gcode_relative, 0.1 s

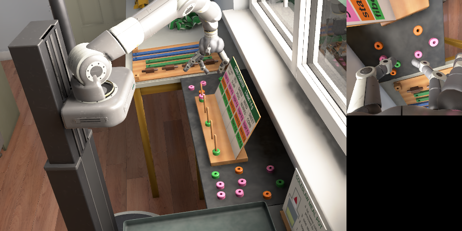R 431 568 89, -1 0 -100, -98 20 0, 39, tips 0 -32 176, 30 124 157, 0 30 178, -30 124 157. Camera 531 -1227 1083, -14 81 -56, 99 10 -11

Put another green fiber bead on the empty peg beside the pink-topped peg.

G91 G1 X11.0 Y14.2 Z-8.0 A0.0 B0.0 C2.1 S39.7
